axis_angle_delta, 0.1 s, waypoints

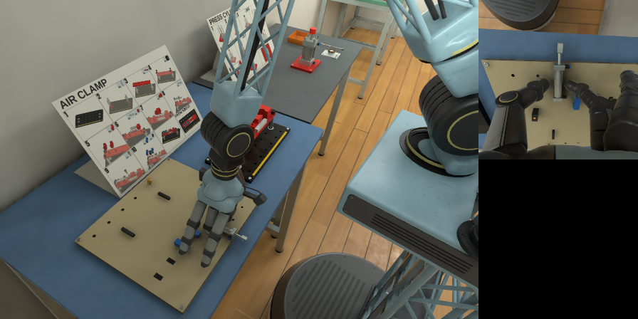R 403 324 891, -1 5 -100, -14 99 5, 28, tips 0 -28 176, 30 115 165, 0 23 178, -30 116 164. Camera 109 683 1547, 42 -60 -68, -79 -61 5

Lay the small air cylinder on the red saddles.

position: 0.0 0.0 1.1; rotation: 0.52 0.45 0.73 0.2; gripper: 3.1; thumb: 0.0 -0.1 0.0; index: 0.0 0.7 -0.6; middle: 0.0 0.4 0.0; ring: 0.0 0.6 -0.5
